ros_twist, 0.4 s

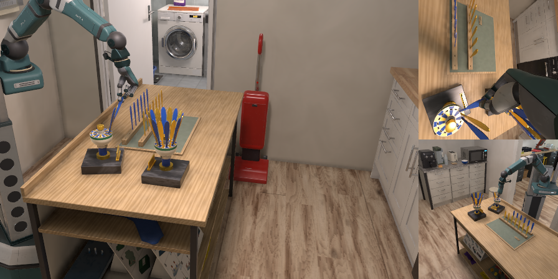R 312 -543 275, -51 -13 -85, 85 -16 -49, 0, tips 16 37 124, 18 50 125, 6 45 63. Base. Camera -400 -1989 882, 57 69 -45, 78 -62 3

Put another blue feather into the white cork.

twist: {linear: {x: -0.003, y: -0.004, z: -0.020}, angular: {x: 0.00, y: 0.00, z: -0.02}}
gripper: {position: 0.000}
thumb: {thumb_x: 0.000, thumb_y: 0.000, thumb_z: 0.000}
index: {index_x: 0.000, index_y: 0.000, index_z: 0.000}
middle: {middle_x: 0.000, middle_y: 0.000, middle_z: 0.000}
cmd_vel: {linear: {x: 0.000, y: 0.000}, angular: {z: 0.000}}
